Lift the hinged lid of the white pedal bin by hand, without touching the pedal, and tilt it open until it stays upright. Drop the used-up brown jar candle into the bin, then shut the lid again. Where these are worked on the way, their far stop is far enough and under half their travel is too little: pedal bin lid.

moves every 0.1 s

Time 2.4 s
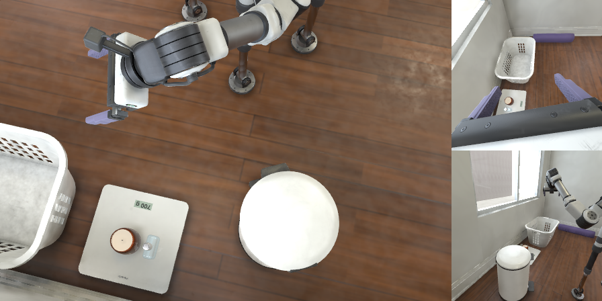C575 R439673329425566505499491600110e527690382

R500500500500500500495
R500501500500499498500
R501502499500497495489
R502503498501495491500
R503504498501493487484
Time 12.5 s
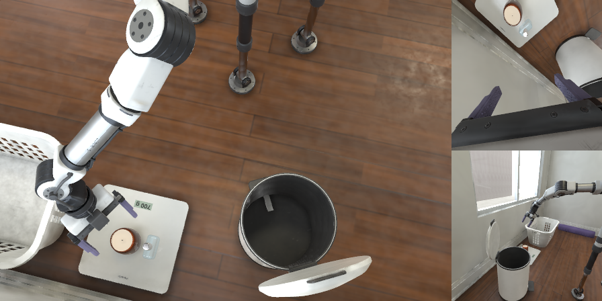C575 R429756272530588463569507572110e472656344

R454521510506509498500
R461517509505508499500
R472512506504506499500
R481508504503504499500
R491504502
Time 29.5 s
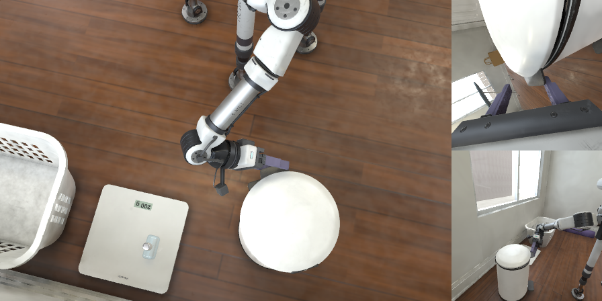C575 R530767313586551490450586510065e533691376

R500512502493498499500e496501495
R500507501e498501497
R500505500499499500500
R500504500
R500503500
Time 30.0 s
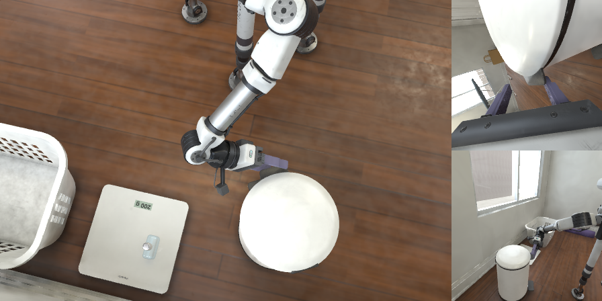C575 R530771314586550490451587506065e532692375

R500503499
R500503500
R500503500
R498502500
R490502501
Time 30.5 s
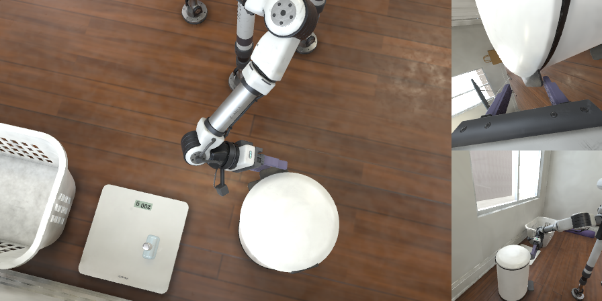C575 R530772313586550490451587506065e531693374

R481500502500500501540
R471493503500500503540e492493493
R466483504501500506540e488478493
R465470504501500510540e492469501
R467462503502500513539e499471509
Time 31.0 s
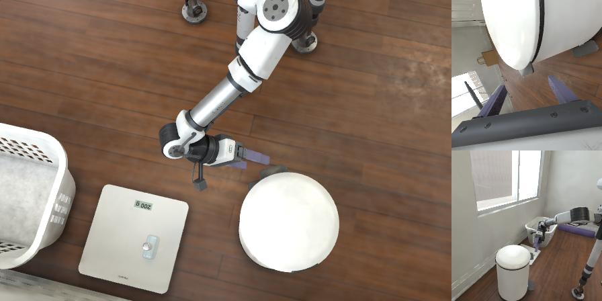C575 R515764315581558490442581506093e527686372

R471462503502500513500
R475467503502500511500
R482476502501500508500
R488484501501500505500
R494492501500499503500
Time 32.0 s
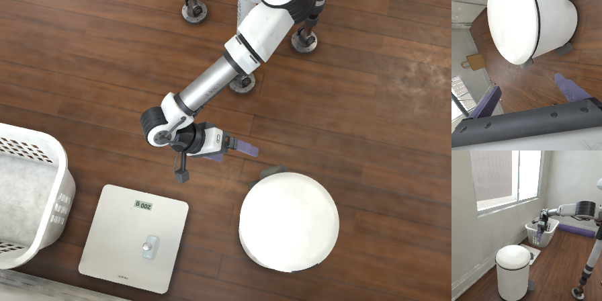C575 R504750317570570491430571508110e528677376

hold
hold
hold
hold
hold
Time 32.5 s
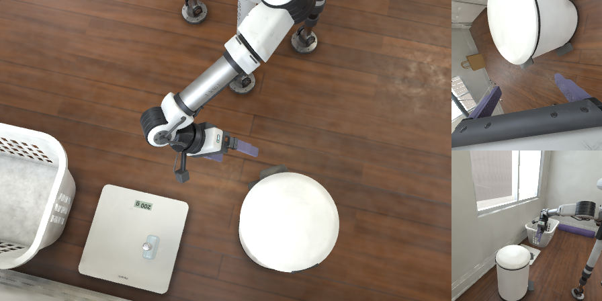C575 R505750317570570491430571508110e528677376

done
